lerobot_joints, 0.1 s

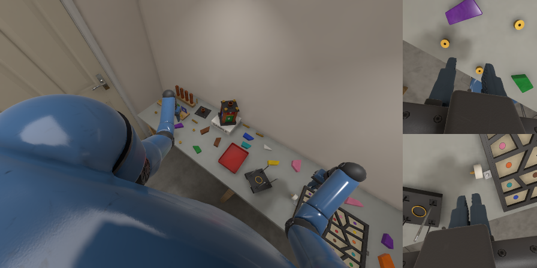R joints 20 22 84 0 -107 0, 536 -377 204, -1 -1 -100, -34 -94 1, 8. L joints 34 34 61 1 -93 -20, 551 532 181, 5 1 -100, 25 -97 1, 38. Torso joints 831. Base. Camera 93 45 944, 48 28 -83, 51 -86 0
{"right_j1.pos": 20.0, "right_j2.pos": 22.0, "right_j3.pos": 84.3, "right_j4.pos": -0.1, "right_j5.pos": -106.5, "right_j6.pos": 0.0, "right_grip.pos": 8, "left_j1.pos": 34.0, "left_j2.pos": 34.1, "left_j3.pos": 61.2, "left_j4.pos": 1.0, "left_j5.pos": -92.6, "left_j6.pos": -19.7, "left_grip.pos": 41, "t1.pos": 831.0, "forward.pos": 0.0, "left.pos": 0.0, "turn_left.pos": 0.0}

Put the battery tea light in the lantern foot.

{"right_j1.pos": 20.2, "right_j2.pos": 21.9, "right_j3.pos": 84.4, "right_j4.pos": 0.3, "right_j5.pos": -106.3, "right_j6.pos": -0.1, "right_grip.pos": 5, "left_j1.pos": 33.9, "left_j2.pos": 34.2, "left_j3.pos": 61.1, "left_j4.pos": 1.0, "left_j5.pos": -92.5, "left_j6.pos": -19.7, "left_grip.pos": 41, "t1.pos": 831.0, "forward.pos": 0.0, "left.pos": 0.4, "turn_left.pos": 0.0}
